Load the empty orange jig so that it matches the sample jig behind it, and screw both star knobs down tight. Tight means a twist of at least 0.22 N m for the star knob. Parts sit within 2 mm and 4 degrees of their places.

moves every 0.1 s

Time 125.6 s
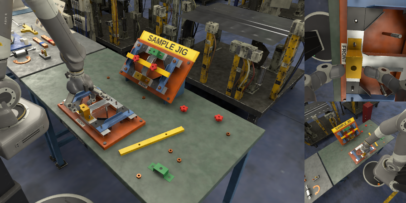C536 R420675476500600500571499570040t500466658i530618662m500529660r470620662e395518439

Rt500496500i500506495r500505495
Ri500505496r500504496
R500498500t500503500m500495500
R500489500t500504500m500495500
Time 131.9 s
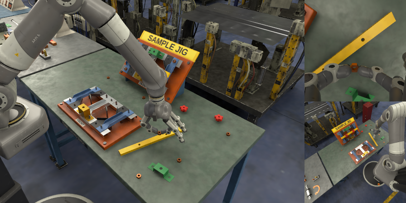C536 R508682444509600499597490480012t500480658i530605671m500515661r470600674e438541439

R462485541499502501500i500494503r500495502
R461487542500502501500
R462489541500502501500i500496502
R462491541500502501500i500496502r500498501
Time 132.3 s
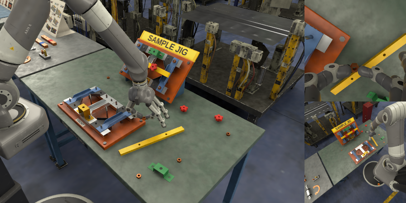C536 R491677462509600498597491476012t500480658i530599675m500515661r470596676e424534448

R462492541500502501500
R464494537500502500500
R469497533500502500500i500498501
R479503523
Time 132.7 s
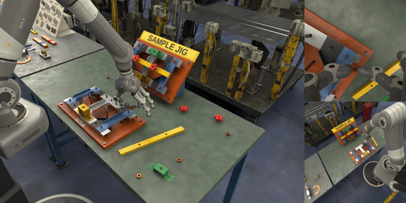C536 R476675477509600498596490473012t500480658i530596676m500515661r470594676e412530454

R488507513
R495505505500500501500
hold
hold
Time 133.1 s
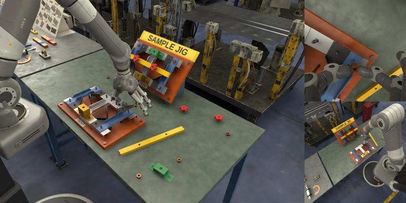C536 R474677479509600497596491473012t500480658i530596676m500515661r470594676e410531456

R500500500
hold
hold
hold
R500500499
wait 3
R500502500500501501500
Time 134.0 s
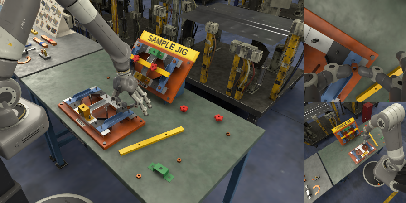C536 R474677479508600498596491473012t500480658i530596676m500515661r470594676e411531456

R499504500501501503500
R500506500
R500508500501500502500
R499509501
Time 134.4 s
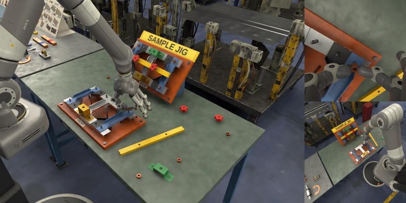C536 R473680479505600499596495472012t500480658i530596676m500515661r470594676e414532456

R500510500
R500510500
R500509500
R500506500
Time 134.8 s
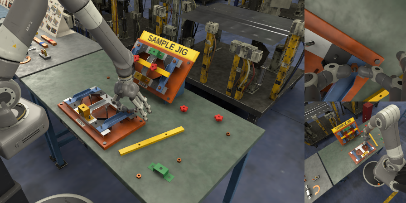C536 R473684479505600499596495472012t500480658i530596676m500515661r470594676e416535458

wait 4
Rt500504498m500493496
Rt500499500m500499500
Rt500498500m500501500
Rt500497500m500503500
Rt500496500m500505500
Rt500496500i500508496m500507500r500509496
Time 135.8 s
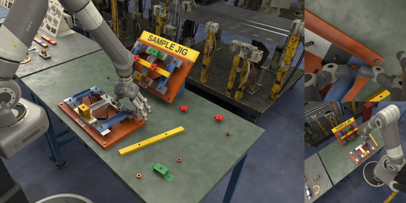C536 R473684479505600499596495472017t500478658i530596676m500518660r470594676e417535458

Rt500498500i500517490m500505500r500517491
Ri500517490r500517490
Ri500516489r500516489
Ri500513490r500514490
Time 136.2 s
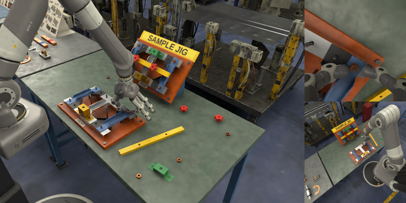C536 R473684479505600499596495472024t500475658i530614666m500522661r470613666e417535458

R500493500i500510492r500511492
R500482500r500506495
R503477497i500503497
R507480491r500502498
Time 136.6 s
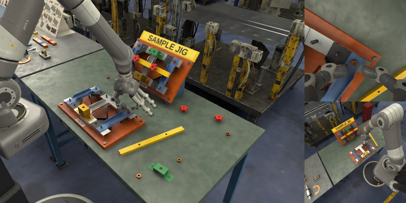C536 R474678478505600499596495472024t500475658i530624658m500523661r470623659e413532455

R517487481500501500500
R527494470
R535500460499501500500t500497500m500503500
R540504455499501499500
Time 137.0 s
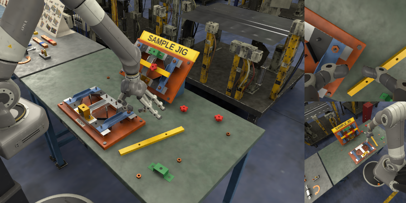C536 R485675466505600498596495471025t500475658i530624657m500523661r470622659e418531450

R542506453
R542505452500501499500
R541506452
R541508453500501498500
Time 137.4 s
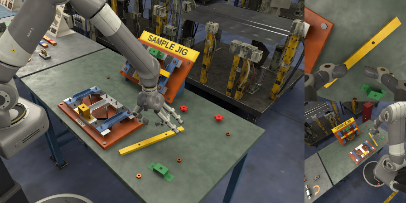C536 R504677446506600498595494470030t500473658i530624657m500525661r470623659e431537442

R541511454
R540513454499501498500
R539518455
R536522459500501498500
